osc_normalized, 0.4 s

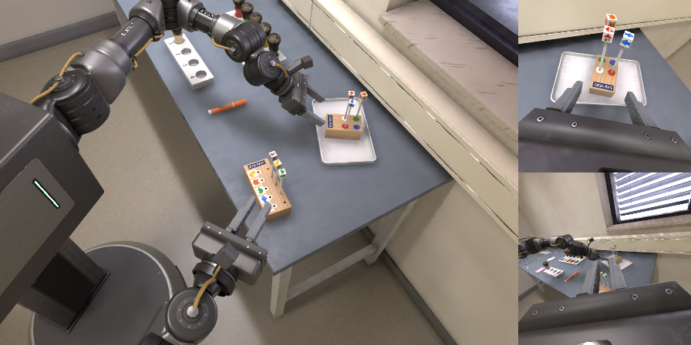R 502 203 301, 5 100 -5, 100 -5 0, 18. L 478 651 89, 72 26 -64, 34 -94 1, 78. Camera 638 -81 892, -23 49 -84, 91 42 0

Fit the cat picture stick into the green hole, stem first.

[0.000, 0.000, 0.000, 0.000, 0.000, 0.000, 0.68, -0.035, -0.012, 0.235, 0.000, 0.000, 0.000, -0.41]
